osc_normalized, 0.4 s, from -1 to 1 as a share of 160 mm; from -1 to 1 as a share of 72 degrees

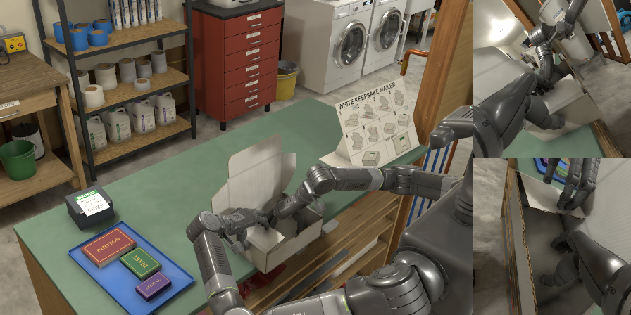R 486 2 880, -2 -7 -100, 65 76 -6, 69, tips 15 6 124, 21 89 125, 4 89 125, -13 89 122, -28 90 109. L 491 137 943, 0 -44 -90, 1 90 -44, 72, tips 15 -4 124, 21 -90 126, 4 -92 125, -12 -90 122, -27 -90 109. Base. Camera -196 867 1869, 61 -58 -54, -68 -73 1

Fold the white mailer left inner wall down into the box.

[0.000, 0.000, 0.000, 0.000, 0.000, 0.000, -0.37, 0.000, 0.000, 0.000, -0.004, -0.008, 0.003, 0.000, 0.000, 0.000, 0.000, 0.000, 0.000, 0.000, 0.000, 0.000, 0.002, -0.007, -0.016, 0.053, 0.001, -0.001, 0.00, 0.007, -0.079, -0.002, 0.000, 0.035, 0.000, 0.000, 0.011, 0.000, 0.000, 0.020, 0.000, 0.002, 0.026, 0.005, 0.000, 0.000, 0.000]
